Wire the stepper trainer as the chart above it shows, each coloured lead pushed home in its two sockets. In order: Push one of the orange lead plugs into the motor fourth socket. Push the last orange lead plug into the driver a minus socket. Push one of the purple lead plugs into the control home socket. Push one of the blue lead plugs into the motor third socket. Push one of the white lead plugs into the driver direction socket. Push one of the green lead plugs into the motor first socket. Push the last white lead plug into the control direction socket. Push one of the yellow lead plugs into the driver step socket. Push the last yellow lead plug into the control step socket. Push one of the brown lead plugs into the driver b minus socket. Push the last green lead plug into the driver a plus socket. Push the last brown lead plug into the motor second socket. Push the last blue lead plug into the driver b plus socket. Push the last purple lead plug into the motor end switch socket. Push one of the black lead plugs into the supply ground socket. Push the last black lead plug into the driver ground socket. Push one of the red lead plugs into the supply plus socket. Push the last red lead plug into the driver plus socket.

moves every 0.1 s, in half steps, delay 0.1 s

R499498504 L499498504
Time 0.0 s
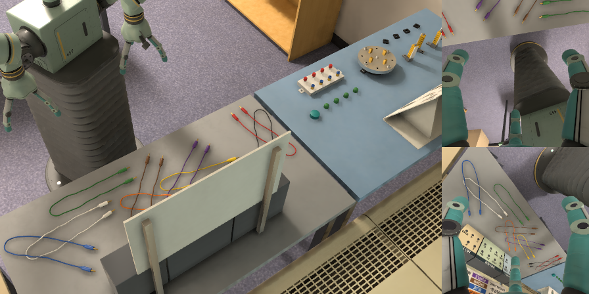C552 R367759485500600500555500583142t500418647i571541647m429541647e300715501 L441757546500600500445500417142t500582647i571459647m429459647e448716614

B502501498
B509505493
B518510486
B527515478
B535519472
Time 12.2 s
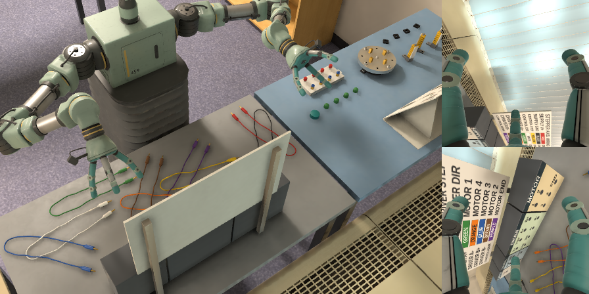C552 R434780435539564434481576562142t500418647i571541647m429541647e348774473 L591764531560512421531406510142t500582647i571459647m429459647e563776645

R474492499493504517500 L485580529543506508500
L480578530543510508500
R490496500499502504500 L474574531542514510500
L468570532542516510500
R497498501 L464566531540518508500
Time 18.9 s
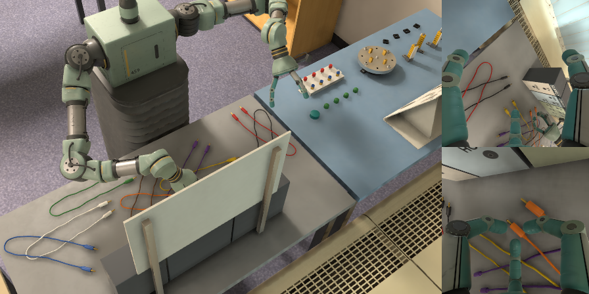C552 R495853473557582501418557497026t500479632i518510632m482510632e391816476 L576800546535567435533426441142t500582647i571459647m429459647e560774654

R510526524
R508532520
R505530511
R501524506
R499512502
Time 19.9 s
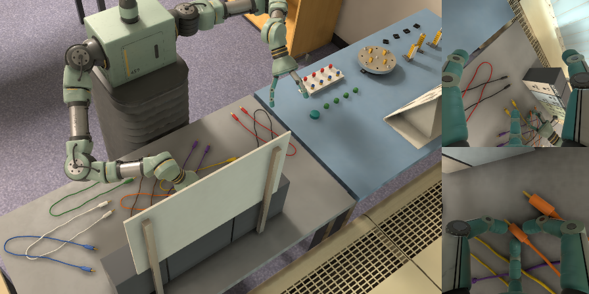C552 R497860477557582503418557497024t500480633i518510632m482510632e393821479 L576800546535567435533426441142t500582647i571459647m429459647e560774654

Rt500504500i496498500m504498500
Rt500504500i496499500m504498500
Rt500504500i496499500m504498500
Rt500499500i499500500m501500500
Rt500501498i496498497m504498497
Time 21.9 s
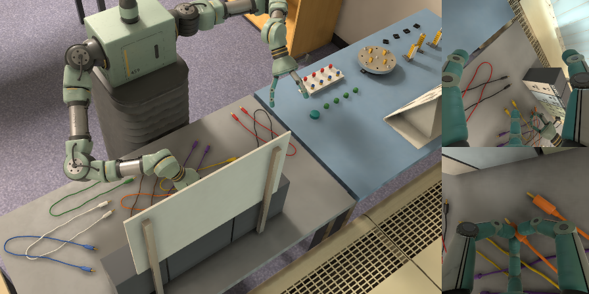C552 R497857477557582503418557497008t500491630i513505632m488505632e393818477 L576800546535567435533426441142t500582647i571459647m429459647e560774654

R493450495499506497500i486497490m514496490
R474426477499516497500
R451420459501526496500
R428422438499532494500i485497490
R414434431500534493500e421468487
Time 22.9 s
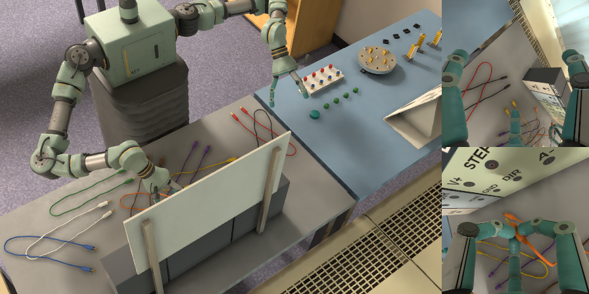C552 R472836457560578480427563526008t500491630i513506632m488506632e369807473 L576800546535567435533426441142t500582647i571459647m429459647e560774654

R383496434496536495500
R385498435496536495500
R385498435496536495500t500500501
R386500436496538495500i485497489
R388502433495538494500
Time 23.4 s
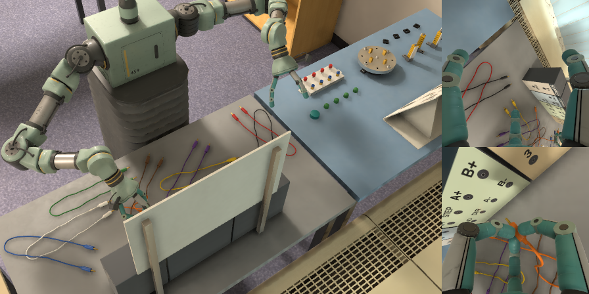C552 R447835441555575462439567543008t500491630i513506632m488506633e346802479 L575800546535567435533426441142t500582647i571459647m429459647e560774654

R407518424495538494500m515498489
R430534418493536495500
R472554420495532497500i485498489
R509558431495526497500
R530548446497516498500t500499501
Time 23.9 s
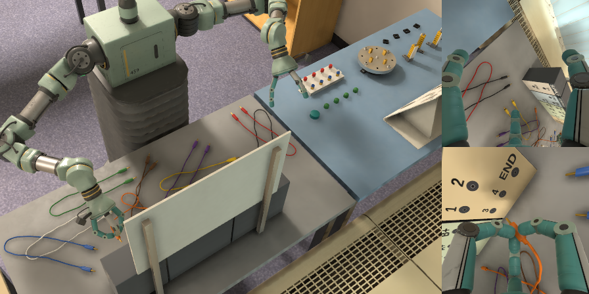C552 R428842422544570444457571556008t500491630i512506632m488506632e340803483 L575800546535567435533426441142t500582647i571459647m429459647e560774653

R531528458m516498489
R520510475t500499502
hold
Rt500500501
hold
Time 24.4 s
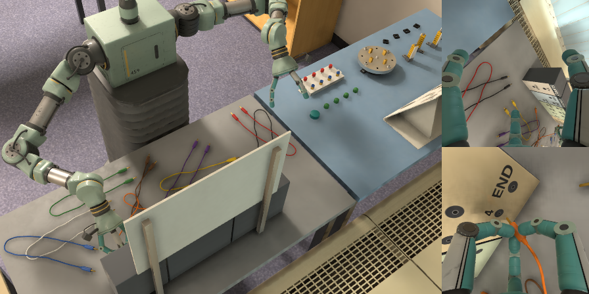C552 R433848414541570441460572557009t500490632i512506632m488506632e346808482 L575800546535567435533426441142t500582647i571459647m429459647e560774654

hold
hold
hold
R501498503
hold
hold
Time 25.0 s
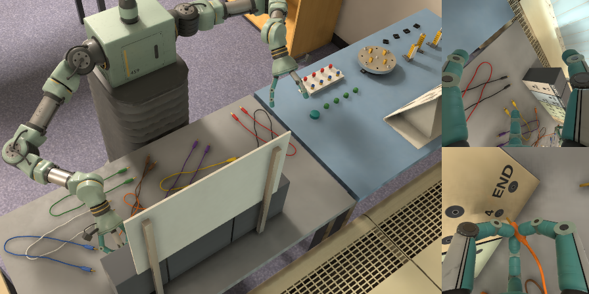C552 R433848414541570441460572557009t500490632i512506632m488506632e346808482 L575800546535567435533426441142t500582647i571459647m429459647e560774654

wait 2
R503496499
R505496496
R506496495
R506496495
R506494495
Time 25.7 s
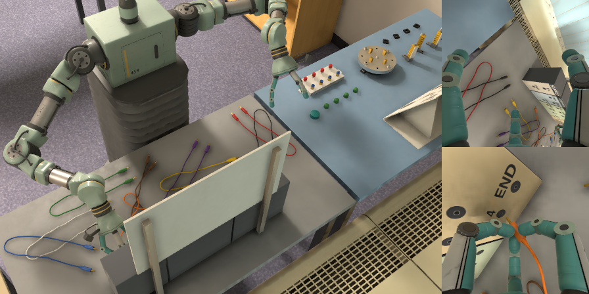C552 R435848413541570441460572557009t500490632i512506632m488506632e348808481 L575800546535567435533426441142t500582647i571459647m429459647e560774654

R506494495
R506496495
R505498493
R505498493
R503496495
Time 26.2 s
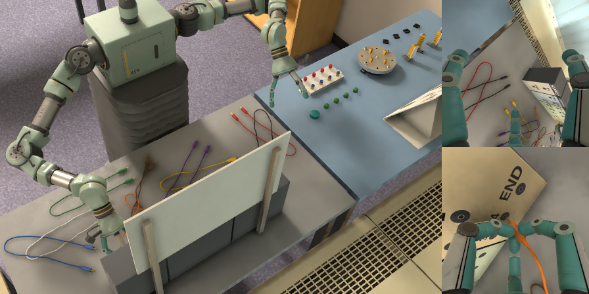C552 R436848412541570441460572557009t500490632i512506632m488505632e350808480 L575800546535567435533426441142t500582647i571459647m429459647e560774654

R503496495
R502496494498498499500e509510501
hold
Ri485497490
Rm516499490
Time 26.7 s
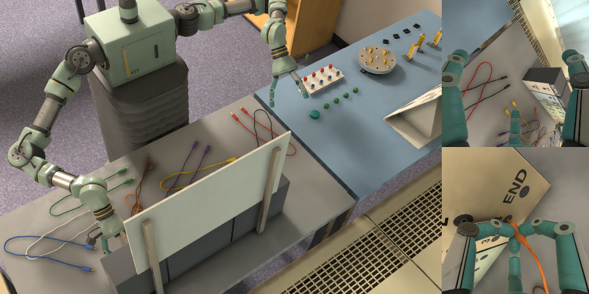C552 R437847410542569441460572556009t500490632i512507632m488506632e351809480 L575800546535567435533426441142t500582647i571459647m429459647e560774654

hold
hold
R499500497495496497500i484497489m516498489
R501500496490492493500t500501500
R499498494484492489500m517498489
R500496493480496486500t500501500i484496489
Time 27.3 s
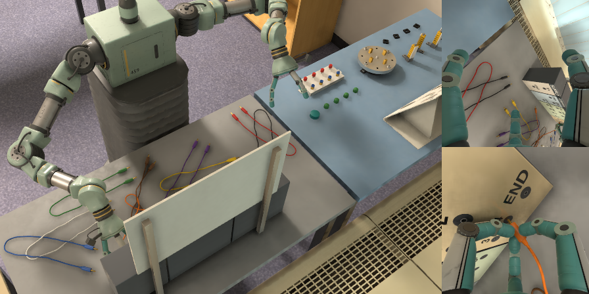C552 R437848410545566440460575553009t500490631i512507632m487506632e350810481 L575800546535567435533426441142t500582647i571459647m429459647e560774654

R503498492477500484500
R504496491475502483500
R506496492477502484500i485496489
R506496492480500486500i485496490m516498489
R507496490487500491500
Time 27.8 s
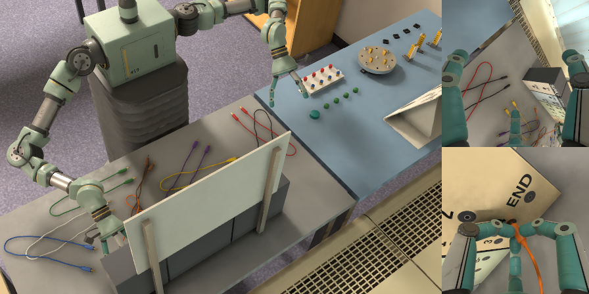C552 R438847409552550431469587539009t500491631i511508632m488507632e347816485 L575800546535567435533426441142t500582647i571459647m429459647e560774653

R509496487
R510496485i485495490
R511496484t500501499i484494489m517497489
Rm517496489
Rt500506495i487491491m514491491
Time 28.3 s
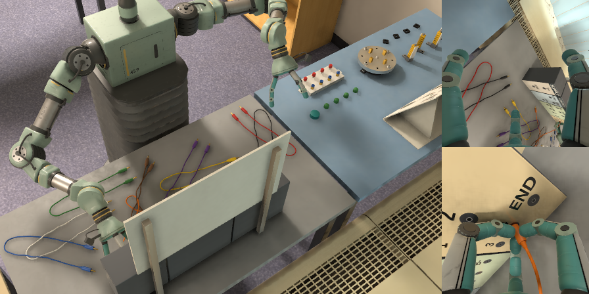C552 R439847407553546429471589536009t500491631i511508631m488507631e348818486 L575800546535567435533426441142t500582647i571459647m429459647e560774653

Ri487490490m514491490
Rt500505496
Ri486491489m515492489
hold
Ri485491489m516492488
Rt500503498i488493492m513494491
R502498497t500501500i496497498m505498498
R499498502t500499500i501500500m499500500
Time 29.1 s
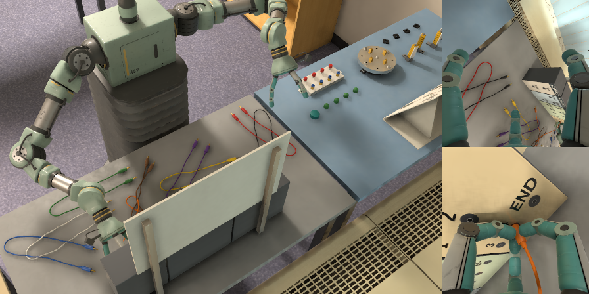C552 R439847407554545429472589535008t500492629i512508631m488506632e348818486 L575800546535567435533426441142t500582647i571459647m429459647e560774653

R498498503t500498500i502501500m498501500
R497498505t500496500i503502500m497502500
R494496508t500495501i503502500m497502500
R491490513t500495501i503502500m497502500
R482482526t500490502i503502500m497502500
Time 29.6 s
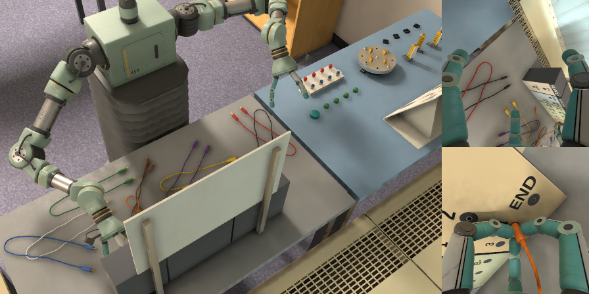C552 R438847408554545429472589535017t500487629i516509632m484508632e346818487 L576800546535567435533426441142t500582647i571459647m429459647e560774654

R472472541t500492503i502501501m498502501
R462456554i502501501
R454444563
R452434566t500499501m499501500
R455434566
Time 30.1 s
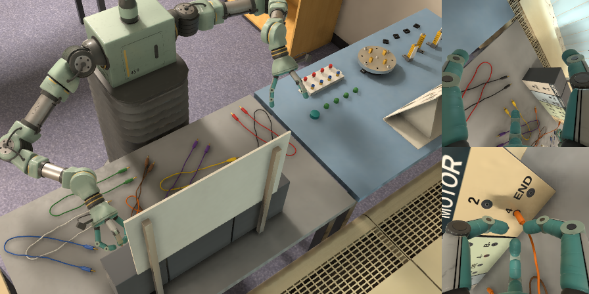C552 R431839418553545429472589535025t500479632i518511632m482510633e337813490 L575800546535567435533426441142t500582647i571459647m429459647e560774654

R459438559
R466448549
R477466533
hold
R497494505
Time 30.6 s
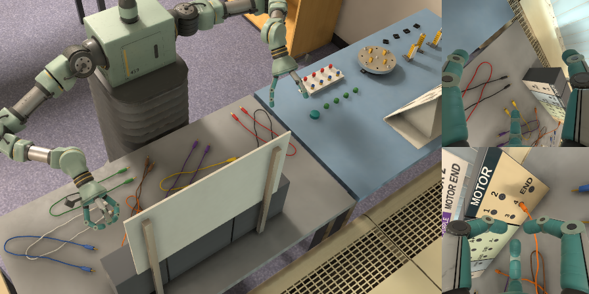C552 R423828429553545429472589536027t500479633i518511632m481511633e325799493 L575800546535567435533426441142t500582647i571459647m429459647e560774653

hold
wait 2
R499496502501500498500
R501498503503502495500
R503502502507504493500
R508506503514508487500
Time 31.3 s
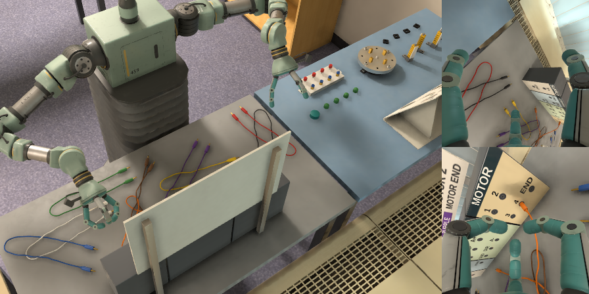C552 R424828429554545429473589537027t500479633i518511632m481511633e325800493 L575800546535567435533426441142t500582647i571459647m429459647e560774653

R512506504519510484500
R515508506522512479500e516514491
R520510506527514475500e517514490
R522512508530518470500e521514488
R526512508535520466500e524516487
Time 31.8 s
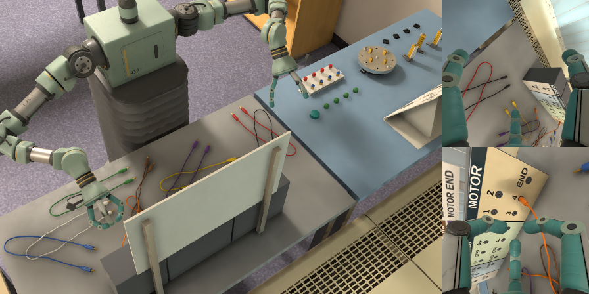C552 R427830430555549432490584553027t500479633i518511632m481511633e328803492 L575800546535567435533426441142t500582647i571459647m429459647e560774653

R530516509541522462500e527516485
R536514511546524461500e531516483
R541516514550526459500e535516481
R545514516553530459500e536516479
R548514519556532458500e540514477
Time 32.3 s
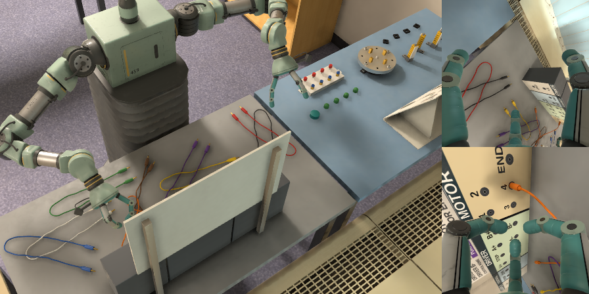C552 R434834431558554438521563574027t500479633i518511632m481511633e333805489 L575800546535567435533426441142t500582647i571459647m429459647e560774653

R553512522560532456500e544512475
R557510523561534457500e547510474
R559508524566536458500e550508474
R563504529567538459500e554504471
R563502532569538463500e554502471
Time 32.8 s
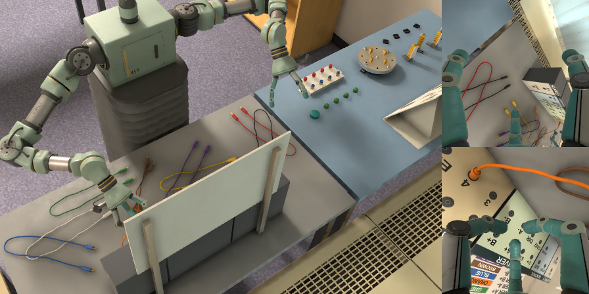C552 R448837437562561451558507581027t500479633i518511632m481511633e344808483 L575800546535567435533426441142t500582647i571459647m429459647e560774654

R565500535570538466500e557500471
R565496535572540467500e557494471
R564494537571542471500e559490470
R563492539570542473500e558488472
R562490540569542477500e560484473
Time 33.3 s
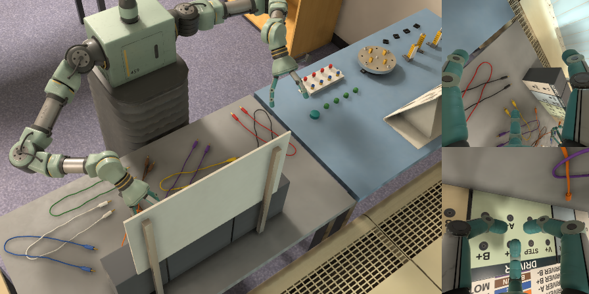C552 R462838444566567465573457553027t500479633i518511632m481511633e354807478 L576800546535567435533426441142t500582647i571459647m429459647e560774654

R559488541569542482500e560480473
R558484540566542485500e559478475
R554484542564540488500e560474476
R549482541562540492500e555476480
R544482538558540494500e554472481
